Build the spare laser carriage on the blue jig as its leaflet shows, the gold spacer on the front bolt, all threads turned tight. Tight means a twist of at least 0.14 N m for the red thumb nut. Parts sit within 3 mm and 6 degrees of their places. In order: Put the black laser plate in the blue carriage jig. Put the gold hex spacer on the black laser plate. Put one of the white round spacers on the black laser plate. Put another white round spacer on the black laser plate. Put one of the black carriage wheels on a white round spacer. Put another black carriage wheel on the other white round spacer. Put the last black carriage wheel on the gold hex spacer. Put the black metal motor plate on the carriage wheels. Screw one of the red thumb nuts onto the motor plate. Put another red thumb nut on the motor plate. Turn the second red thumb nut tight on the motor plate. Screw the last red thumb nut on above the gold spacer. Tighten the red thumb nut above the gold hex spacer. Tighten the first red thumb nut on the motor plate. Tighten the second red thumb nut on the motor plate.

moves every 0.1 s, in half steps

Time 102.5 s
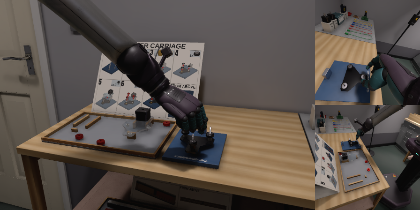C519 R519574417521593531582500443023t515521625i516574626m506543578r490540566l478539559e425465390

Rt500471499i504525499m499544546
Rt501474497i504521497m501557535
Ri506512497m501542514
Rm501524501
hold
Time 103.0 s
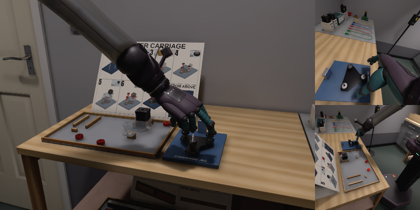C519 R519574417521593531582500443096t515488623i523604625m506601626r490540566l478539559e425465390

hold
R490482515497492498500t499514501i501490501m500488500
R478466531493482495500t499516501i500488501
R465456554486462493500t500514500i500488500m500488500
R457458565480446491500t500506500i500489500m500488500
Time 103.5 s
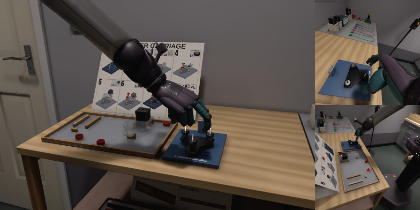C519 R517570421521593530587497450075t515503624i523593626m506593625r490540566l478539559e422463389

R453466572475434490500t500506500i500496500m500495500e461484497
R452472574475430490500i500496500m500495500
R453478572475428490500t500505500i500499500m500499500
R454482570477426491500t500508500i500497500m500497500r500501498l500500499
R455486569476426493500t500502500i500499500m500499500r500501500l501500500
